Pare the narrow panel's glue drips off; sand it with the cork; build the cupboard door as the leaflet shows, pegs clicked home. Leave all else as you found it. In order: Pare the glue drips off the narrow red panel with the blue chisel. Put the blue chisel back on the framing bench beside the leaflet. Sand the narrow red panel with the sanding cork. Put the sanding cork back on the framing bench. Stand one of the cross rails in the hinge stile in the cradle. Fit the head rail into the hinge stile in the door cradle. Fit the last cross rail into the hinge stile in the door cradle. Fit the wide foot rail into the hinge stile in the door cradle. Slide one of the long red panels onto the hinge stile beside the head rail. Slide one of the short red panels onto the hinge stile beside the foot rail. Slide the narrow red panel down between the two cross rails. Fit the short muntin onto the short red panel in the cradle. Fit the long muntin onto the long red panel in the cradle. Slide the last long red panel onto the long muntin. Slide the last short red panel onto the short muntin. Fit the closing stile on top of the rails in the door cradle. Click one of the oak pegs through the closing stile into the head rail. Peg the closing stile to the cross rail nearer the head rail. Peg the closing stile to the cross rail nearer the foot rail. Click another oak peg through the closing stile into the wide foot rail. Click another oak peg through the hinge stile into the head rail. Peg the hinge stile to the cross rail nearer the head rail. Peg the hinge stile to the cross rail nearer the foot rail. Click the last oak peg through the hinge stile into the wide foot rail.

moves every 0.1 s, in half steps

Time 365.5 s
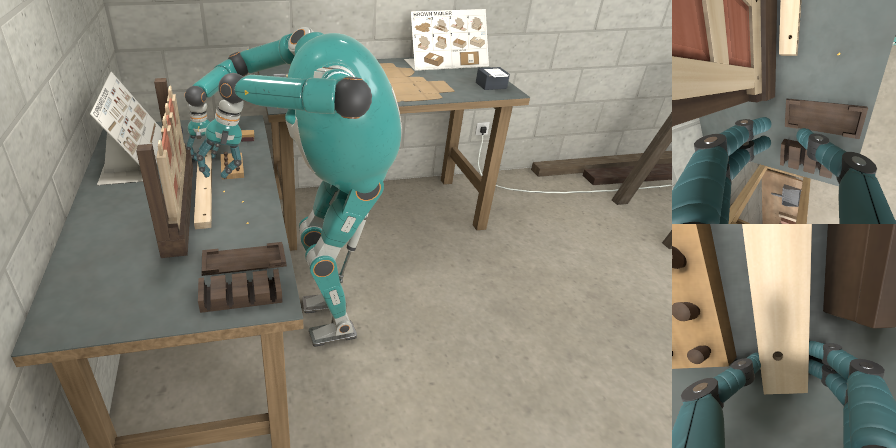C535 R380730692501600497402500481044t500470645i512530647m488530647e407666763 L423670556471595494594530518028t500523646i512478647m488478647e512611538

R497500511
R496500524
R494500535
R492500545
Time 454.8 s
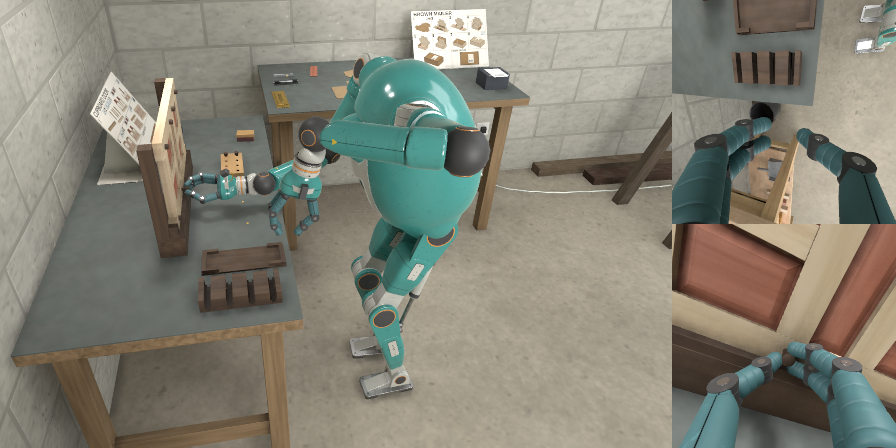C535 R389714604402500482484458589004t500490645i512512646m488510646e497712669 L476670492472596494595528516028t500523646i512478647m488478647e563611471

hold
R497500500t500506498i500495498m500495498
R496500499t500502499i500498499m500498499
R496500499t500499500i500501500m500501500
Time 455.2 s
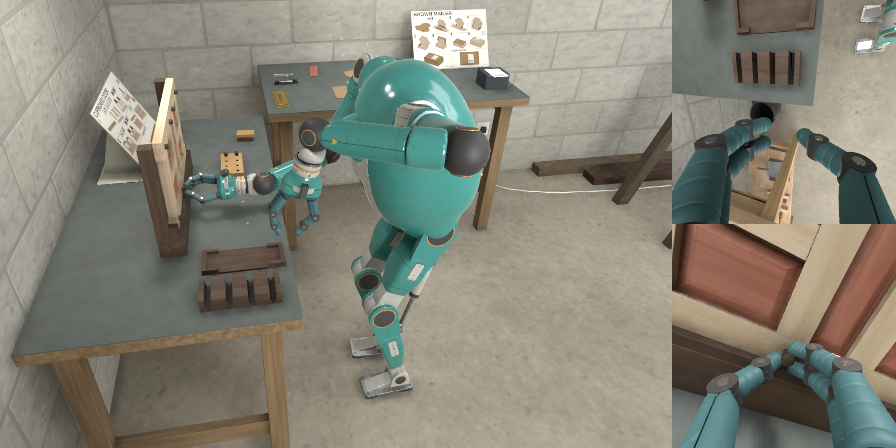C535 R388714604402500482484458589005t500490645i512512646m488510646e497711669 L476670492472596494595528516028t500523646i512478647m488478647e563611471

Rt500498500i500502500m500502500
R504500501t500497500i500504500m500504500
R513500501t500496500i500505500m500505500
R521500504t500492500i500506500m500507500
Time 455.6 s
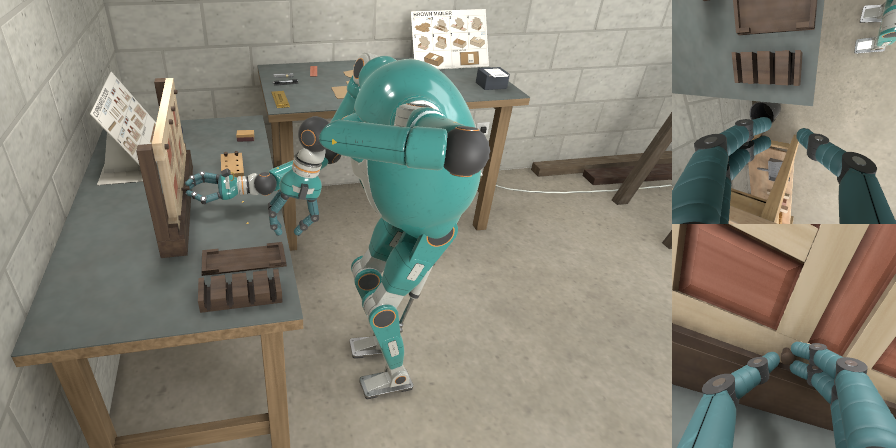C535 R390714604402500482484458589013t500486645i512517646m488515646e497712670 L476670492472596494595528516028t500523646i512478647m488478647e563611471

R526500505t500494500i500503500m500505500
R517496514
R506492520
R498490523
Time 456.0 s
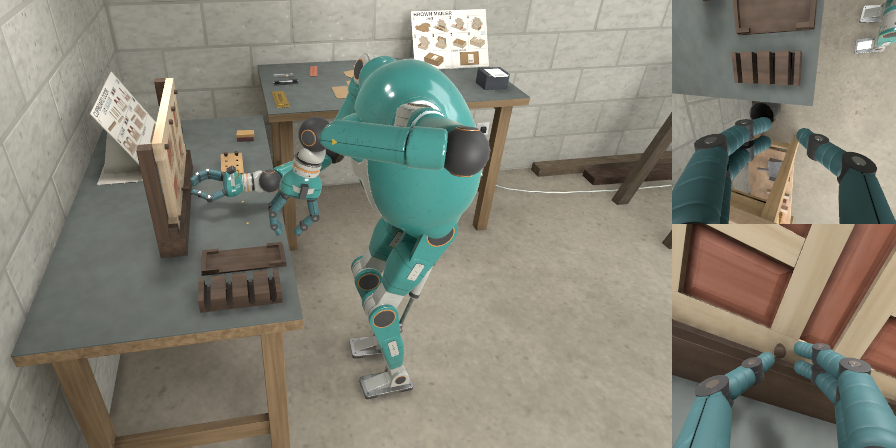C535 R393712607402500482484458589021t500481645i512519646m488519646e501713673 L476670492472596494595528516028t500523646i512478647m488478647e563611471

R495492523
R490494513
R484496502
R483498497
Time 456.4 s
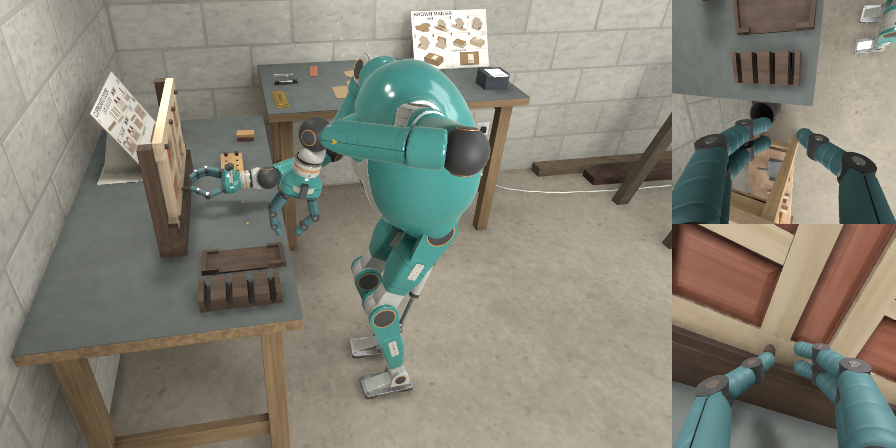C535 R391711610402500482484458589020t500481645i512519646m488519646e500713675 L476670492472596494595528516028t500523646i512478647m488478647e563611471

R480498497e482492496 L500500500
R477498498
R477498498t500499501
R477496498
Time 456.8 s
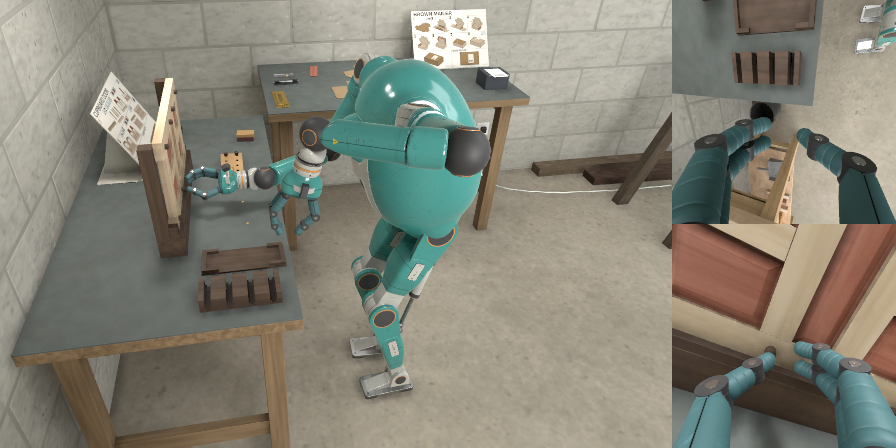C535 R388712609402500481483458589020t500482645i512519646m488519646e497711674 L476670492472596494594528516028t500523646i512478647m488478647e563611471

R475496498
Rt500497501
Rt500496502
Rt500495503
hold
R484496502t500494503
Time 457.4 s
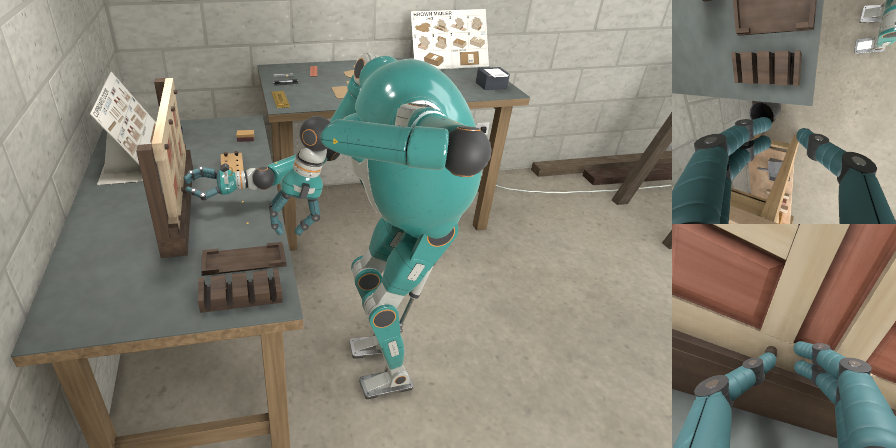C535 R388712608402501481482458589019t500483644i512519646m488519646e497711674 L476670493472596494594529516028t500523646i512478647m488478647e563611471

R499496504t500494503
R516496510501504501500t500494503
R536498521506502494500t500496502e523508531
R549502539508500486500t500501499e524502556
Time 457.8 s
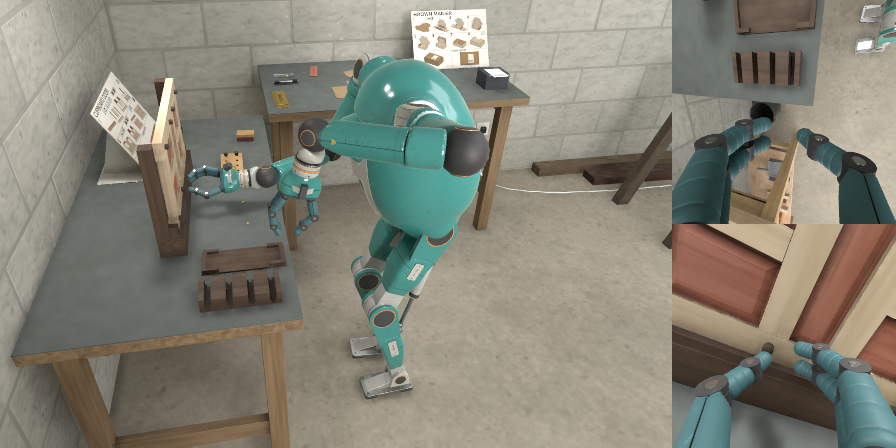C535 R391711611402503482483457588025t500477647i512519646m488519646e499712677 L476671492472596494595528516028t500523646i512478647m488478647e563611471

R536502563512500473500t500503498e504484579
R521504582518500462500e480464595
R514506589522498454500e466446601
R513504590520496453500e462432597
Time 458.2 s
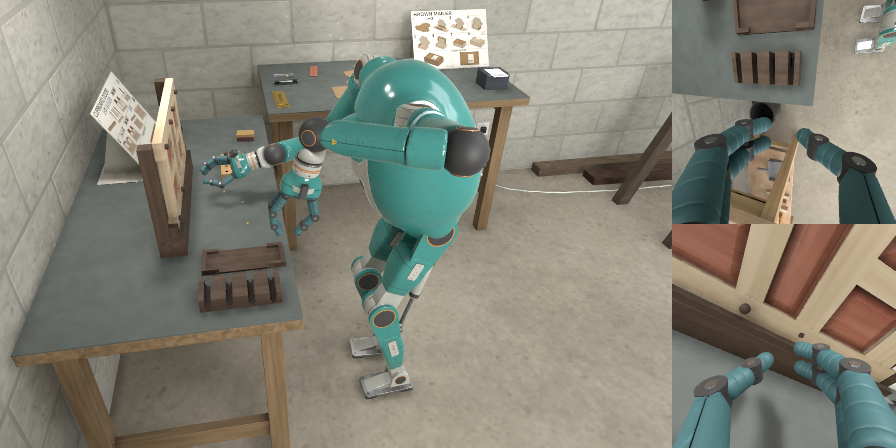C535 R398713627406530483470452583022t500480645i512519646m488519646e497705697 L476671492472596494595528516028t500523646i512478647m488478647e563611471

R513502593519496452500e462422591
R514504595519496449500e465418583
R513502593518494450500e469414573
R511500595518494450500e476414563
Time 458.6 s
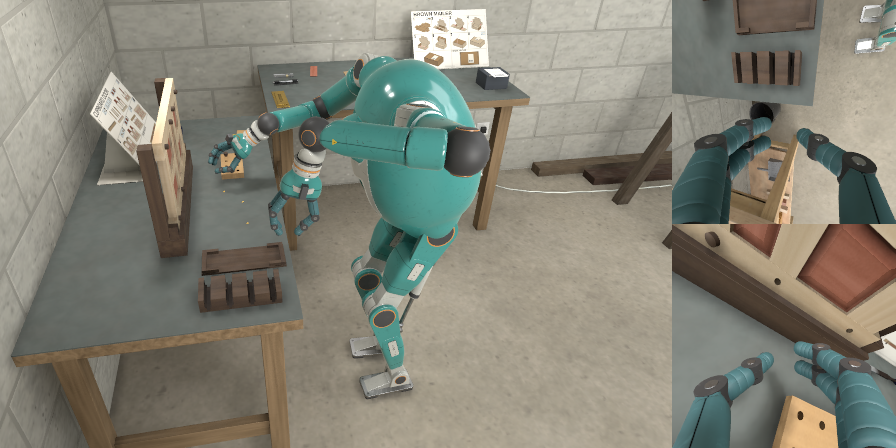C535 R401714645421560485452455575022t500480645i512519646m488519646e490688715 L476671492472596494595528516028t500523646i512478647m488478647e563612471

R510500596518494450500e478416551
R511502595518494450500
R513502593515492450500
R513502590512492450500
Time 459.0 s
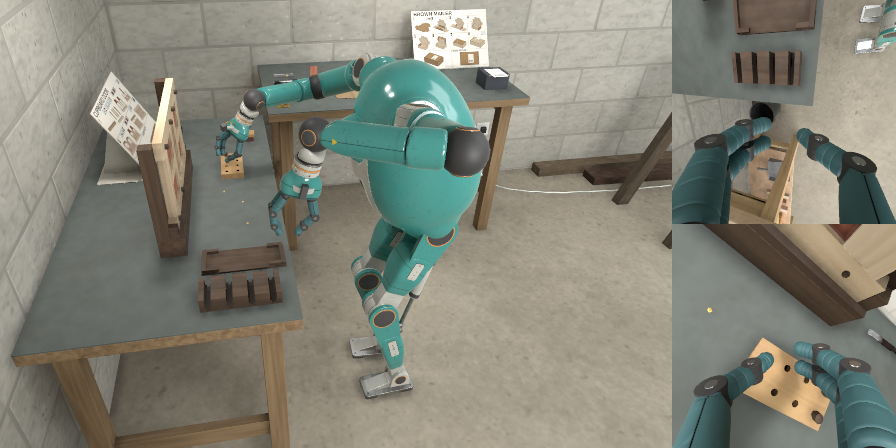C535 R405715668453588491431469565022t500480645i512519646m488519646e487671725 L476670492472596494595528516028t500523646i512478647m488478647e563611471

R513502590512492450500
R511502586512490453500
R510502576511492457500
R509502562506494465500
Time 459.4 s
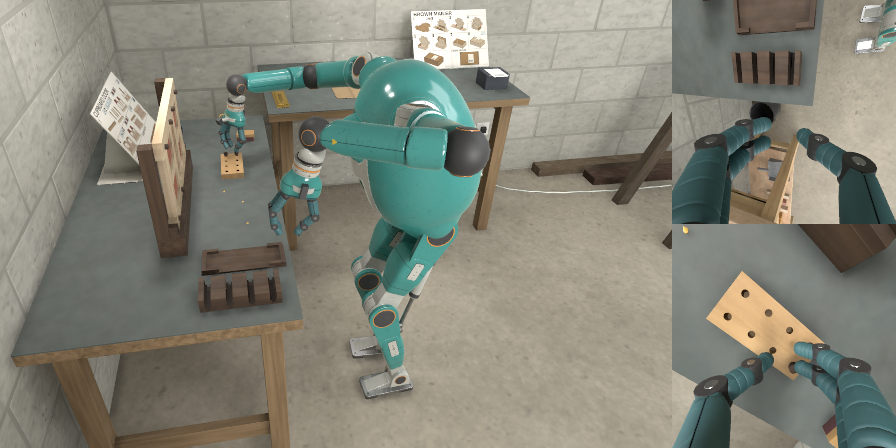C535 R408717687486599497419491558022t500480645i512519646m488519646e482663725 L476670492472596494595528516028t500523646i512478647m488478647e563611471

R506502542505494474500
R503502528505496483500
R502500516
hold
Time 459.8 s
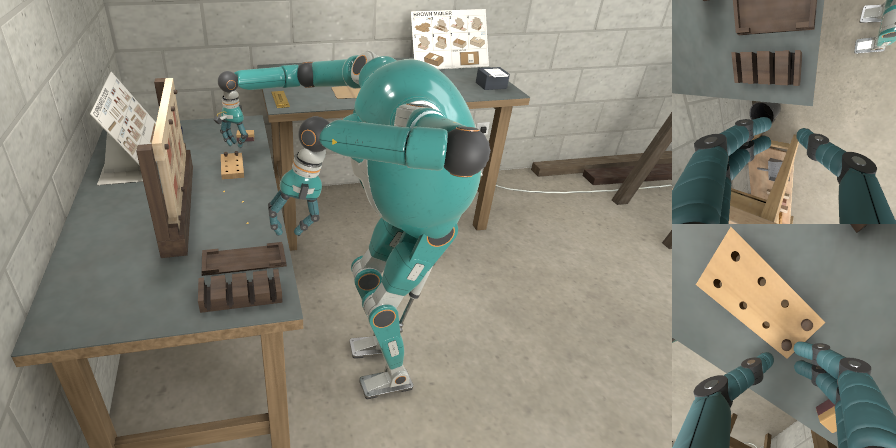C535 R410717694500600500417500555022t500480645i512519646m488519646e479661723 L476670492472596494595528516028t500523646i512478647m488478647e563611471

hold
hold
R499514499499500499500
R499526499
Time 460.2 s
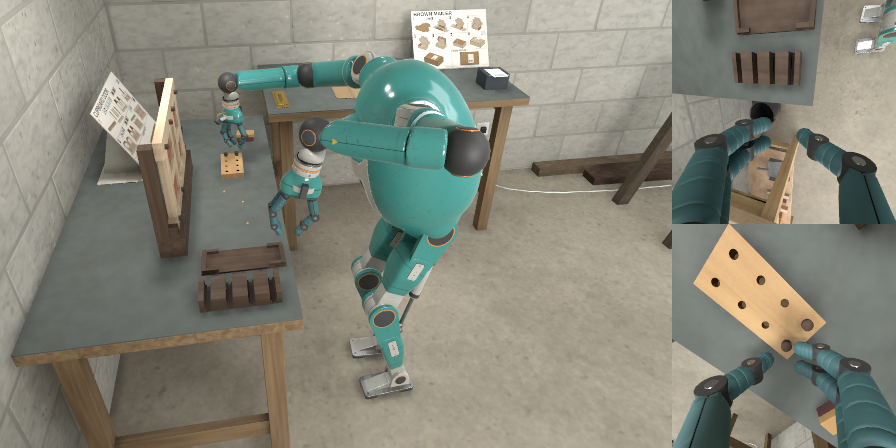C535 R410719694501600499417501555022t500480645i512519646m488519646e479662722 L476670492472596494595528516028t500523646i512478647m488478647e563611471

R500532500499498499500
R500532500
R500532500
R500524500
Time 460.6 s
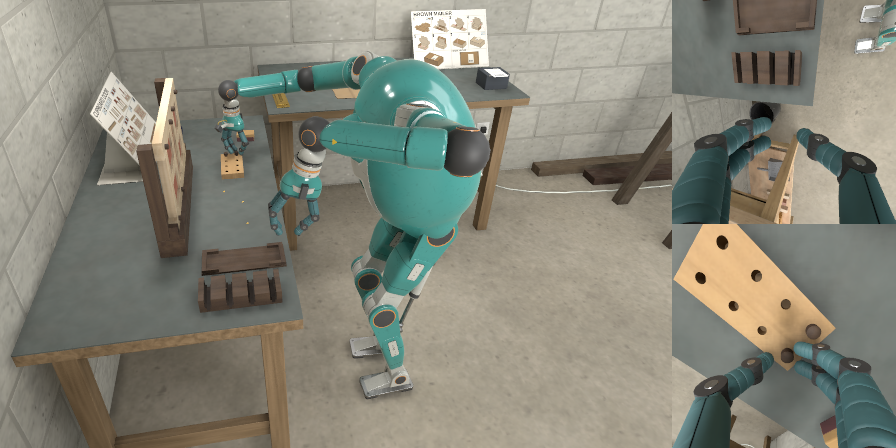C535 R410726694501600499416502554022t500480645i512519646m488519646e479665721 L476670492472596494595528516028t500523646i512478647m488478647e563611471

R500512500
R500504500
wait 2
Rt500504500i500496500m500496500
L501500501
Rt500504500
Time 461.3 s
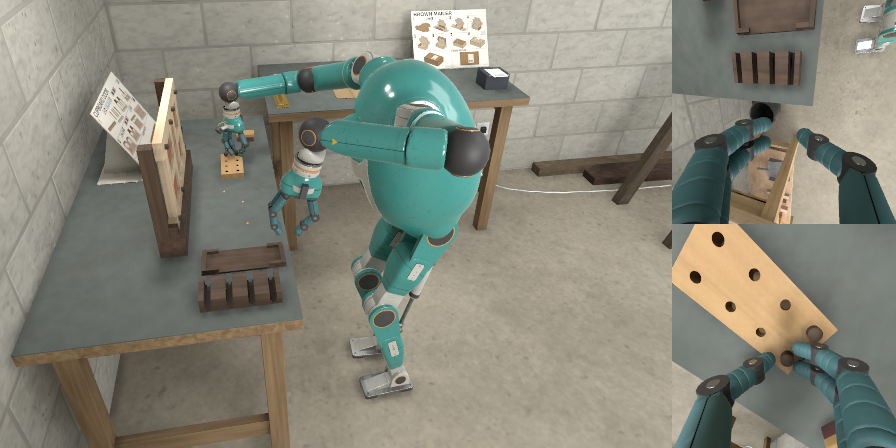C535 R410727694501600499416501554017t500483645i512516646m488516646e479665721 L476670493472596494595528516028t500523646i512478647m488478647e563611471

Rt500504500i500496500m500496500
Rt500504500i500496500m500496500
Rt500504500i500496500m500496500
Rt500504500i500496500m500496500
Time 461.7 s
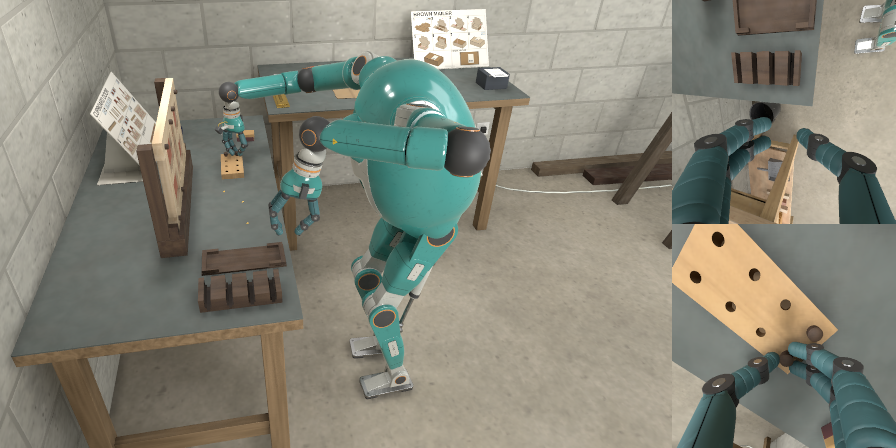C535 R410727694501600499416501554008t500487645i512513646m488512646e479665721 L476670493472596494595528516028t500523646i512478647m488478647e563612471

Rt500499500i500496500m500496500
Rt500501500i500499500m500499500
R500498500t500505498i500498499m500498499
R500484500501502501500t500509496i500496498m500496498
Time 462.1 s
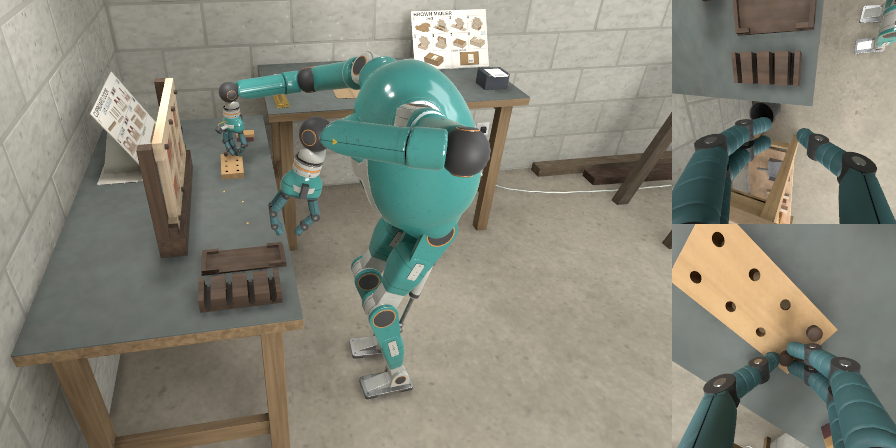C535 R410727694501600499416501554007t500487646i512511647m488511647e479665721 L476670493472596494595528516028t500523646i512478647m488478647e563612471

R500466497t500509496i500495497m500495497
R497450492500502506500t500508497i500494498m500494498
R494446483497502514500m500494498
R489464462495506528500
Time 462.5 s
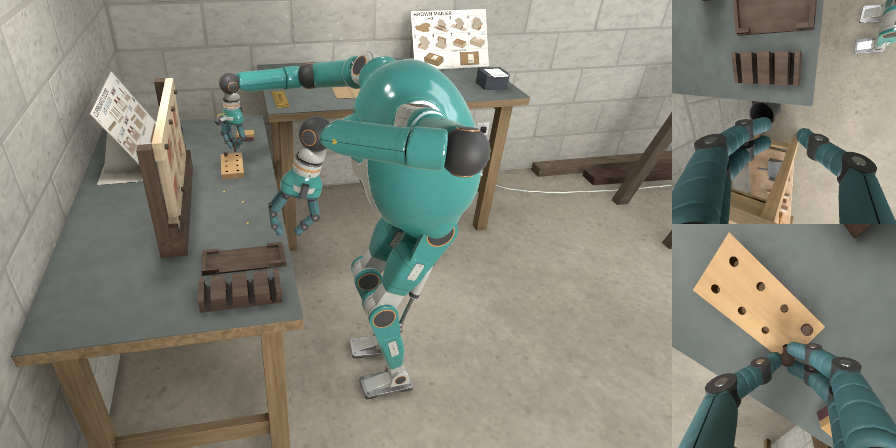C535 R409717692495600499417496556004t500490645i512511646m488511646e480662723 L476670493472596494595528516028t500523646i512478647m488478647e563611471

R485488444492510540500i500493498
R482498435488510547500i500493497e531516519
R482498432487508548500
R482498432484508548500
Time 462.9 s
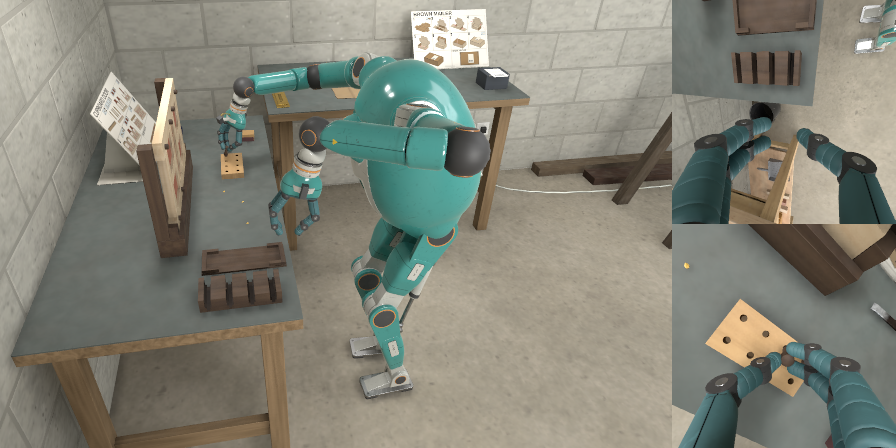C535 R404714679462592493427475563004t500490645i512511646m488511646e486665727 L476670493472596494595528516028t500523646i512478647m488478647e563612471

R480498431484508548500
R480498431484508548500
R480498428482508550500
R479500430481506548500
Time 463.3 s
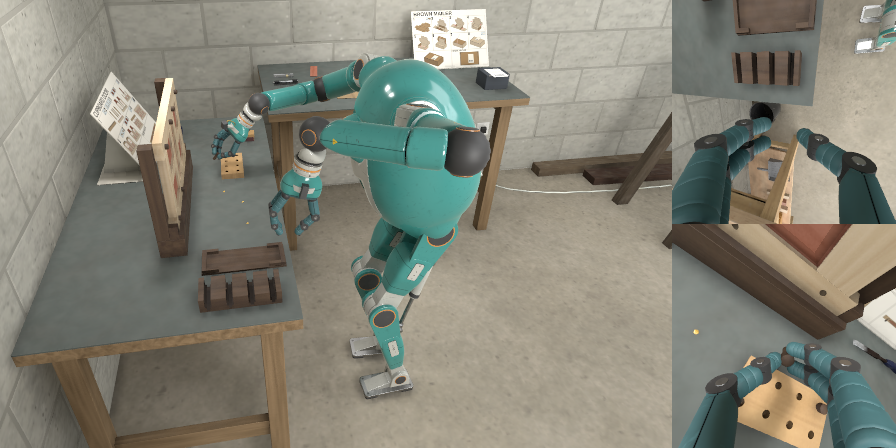C535 R399713663431572486444460572004t500490645i512511646m488510646e492678724 L476670493472596494595528516028t500523646i512478647m488478647e563612471

R480500428480506550500
R480498431481506548500
R479496430481504548500
R478496431480504550500
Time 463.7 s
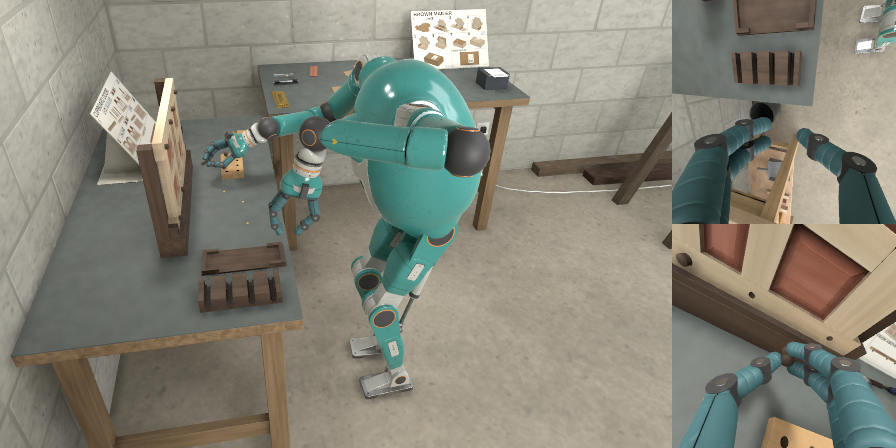C535 R394712648410540481463455581004t500490645i512511646m488510646e499698711 L476670493472596494595528516028t500523646i512478647m488478647e563612471

R479498432480502547500
R483498439482502541500
R485498449485502536500
R490500465491500527500
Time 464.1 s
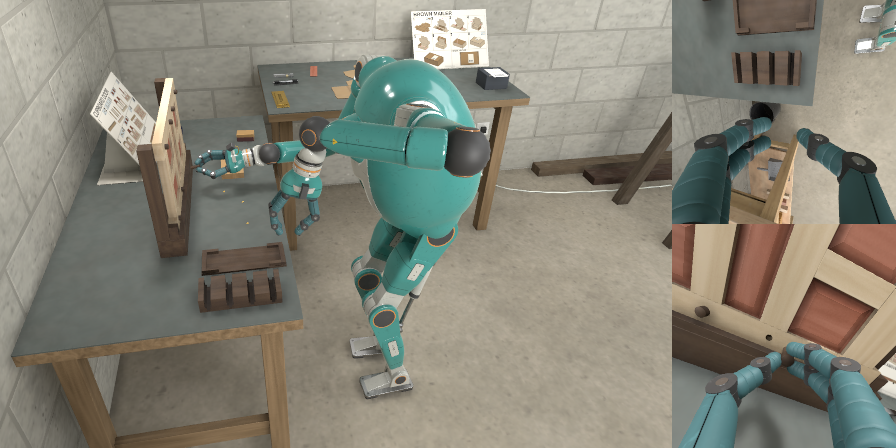C535 R390710636402508480479457588004t500490645i512511646m488510646e509714688 L476670493472596494595528516028t500523646i512478647m488478647e563612471

R493502476495500517500
R497500489
hold
hold
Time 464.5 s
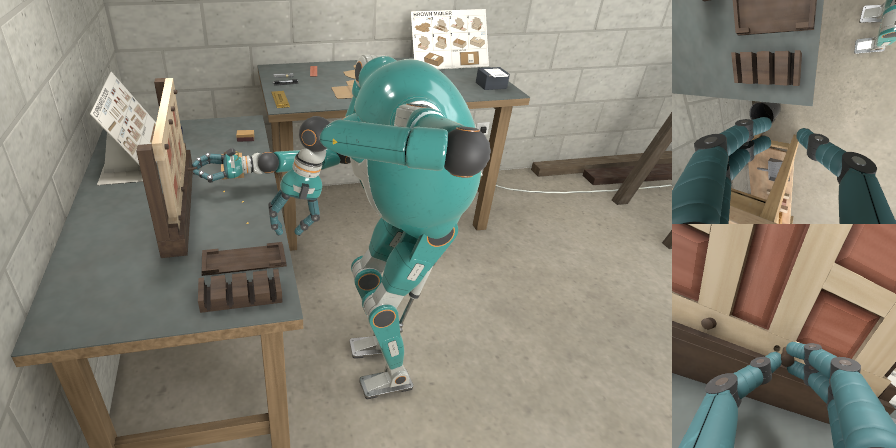C535 R389711633402500480482458589004t500490645i512511646m488510646e512716679 L476670493472596494595528516028t500523646i512478647m488478647e563612471

hold
R497504492500502500500
R493506485500506500500
R493506482501508499500
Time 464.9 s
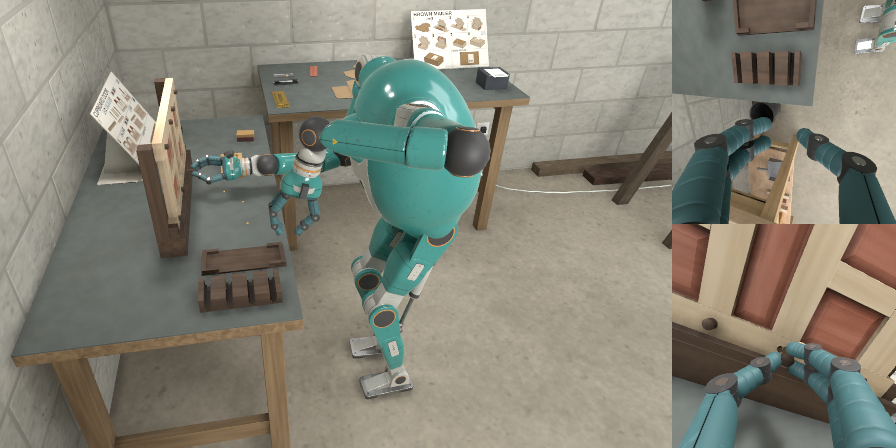C535 R388711631401501483484458589004t500490645i512511646m488510646e512717675 L476670493472596494595528516028t500523646i512478647m488478647e563612471

R494506483500508497500
R493506490e494498480
R489504497500502500500e490496493
R487506502
